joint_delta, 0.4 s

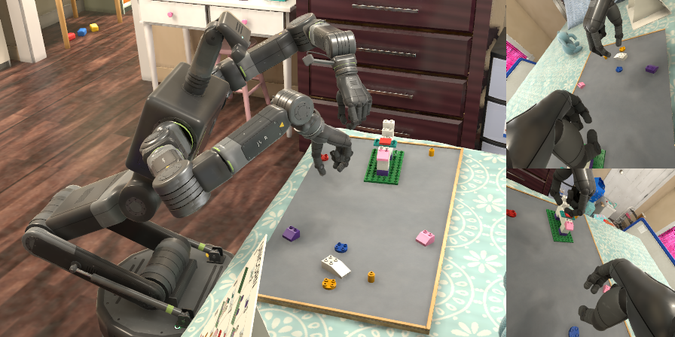R joints 141 62 -88 106 105 -73 5, 556 -233 194, 2 0 -100, 74 68 2, 28, tips 15 25 124, 24 68 126, 6 68 125, -10 40 66, -21 39 60. L joints 141 28 -92 92 111 -62 12, 569 -10 195, -7 -4 -100, -56 83 1, 3, tips 18 -34 106, 18 -61 108, 7 -43 74, -10 -40 66, -22 -39 60. Torso joints 48. Base. Camera 752 -1644 1000, -23 84 -49, 97 24 -5

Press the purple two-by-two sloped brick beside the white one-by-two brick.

R498507501498502500492501t500500500r500500499l500500500 L502492499497498500505499t500500500i500500499m500500500r500500500l500499499 B506459439
